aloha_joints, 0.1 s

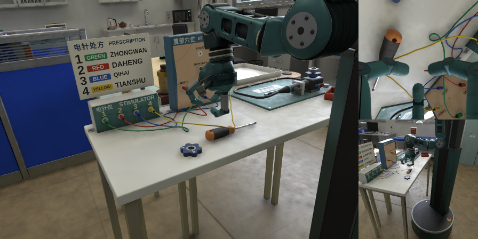R joints 56 -15 116 1 -114 4, 222 -212 91, 24 -40 -88, 45 -76 47, 33, tips 0 -24 137, 22 13 137, -22 13 136. Torso joints 814. Base. Camera 231 481 348, 11 -92 -39, -99 -8 -7
[0.970, -0.258, 2.031, 0.017, -1.985, 0.065, 0.22, 0.000, -0.024, 0.137, 0.022, 0.013, 0.137, -0.022, 0.013, 0.136, 0.814, 0.000, 0.000, 0.000]

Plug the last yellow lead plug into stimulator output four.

[0.953, -0.242, 2.094, 0.008, -1.965, 0.054, 0.26, 0.000, -0.028, 0.137, 0.024, 0.014, 0.137, -0.024, 0.014, 0.137, 0.814, 0.000, 0.000, 0.000]
